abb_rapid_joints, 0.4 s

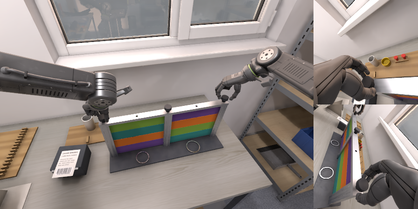R joints 93 43 -97 49 130 -72 -70, 635 -302 262, 0 0 -100, 36 93 0, 33, tips 12 17 104, 20 62 105, 5 62 105, -8 34 54, -18 33 49. L joints 121 31 -131 111 74 -78 124, 530 187 263, 0 0 -100, -69 -72 0, 31, tips 13 -17 104, 20 -61 105, 6 -61 105, -8 -34 55, -18 -33 48. Torso joints 737. Base. Head -1 41. Camera 140 -4 665, 75 -1 -66, -2 -100 0
T_ROB_R: MoveAbsJ [92.5,42.6,-97.4,48.8,129.6,-71.5,-69.7], vmax, fine, tool0;
T_ROB_R: g_MoveTo 32.6;
T_ROB_R: Set_thumb [12.0,16.8,104.1];
T_ROB_R: Set_index [20.1,61.9,105.3];
T_ROB_R: Set_middle [5.4,62.1,105.4];
T_ROB_R: Set_ring [-8.1,33.8,53.6];
T_ROB_R: Set_little [-17.9,32.9,48.9];
T_ROB_L: MoveAbsJ [121.4,31.5,-130.6,111.0,74.2,-78.3,124.0], vmax, fine, tool0;
T_ROB_L: g_MoveTo 31.5;
T_ROB_L: Set_thumb [13.2,-17.3,104.5];
T_ROB_L: Set_index [19.7,-61.4,104.8];
T_ROB_L: Set_middle [5.7,-61.3,105.2];
T_ROB_L: Set_ring [-8.3,-33.9,54.7];
T_ROB_L: Set_little [-18.3,-33.2,47.6];
Set_torso [737.2];
Set_base [0.0,0.0,0.0];
Set_head [-1.0,41.4];

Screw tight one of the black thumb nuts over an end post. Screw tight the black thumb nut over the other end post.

T_ROB_R: MoveAbsJ [92.1,41.0,-97.0,45.5,130.6,-74.5,-73.8], vmax, fine, tool0;
T_ROB_R: g_MoveTo 32.7;
T_ROB_R: Set_thumb [12.2,16.8,104.1];
T_ROB_R: Set_index [20.1,61.3,105.4];
T_ROB_R: Set_middle [5.4,62.3,104.7];
T_ROB_R: Set_ring [-8.1,33.8,54.7];
T_ROB_R: Set_little [-17.9,32.8,50.1];
T_ROB_L: MoveAbsJ [121.9,29.5,-131.4,109.7,76.4,-79.5,126.5], vmax, fine, tool0;
T_ROB_L: g_MoveTo 31.3;
T_ROB_L: Set_thumb [13.0,-17.1,104.5];
T_ROB_L: Set_index [19.7,-61.5,104.8];
T_ROB_L: Set_middle [5.7,-61.4,105.2];
T_ROB_L: Set_ring [-8.3,-34.0,55.0];
T_ROB_L: Set_little [-18.3,-33.2,48.6];
